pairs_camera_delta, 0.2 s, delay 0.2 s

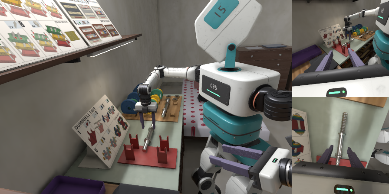R 17 191 1085, 10 91 39, 97 0 -25, 60. L 242 186 547, -56 4 83, 78 -32 54, 64. Base. Camera 695, -10 -91 -40

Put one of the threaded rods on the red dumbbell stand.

R: position x=+1 y=+6 z=+3 rotation rx=+0.1 ry=+0.0 rz=-0.1 | L: position x=+0 y=+0 z=+0 | base forward=+0 left=+0 turn_left=+0.0
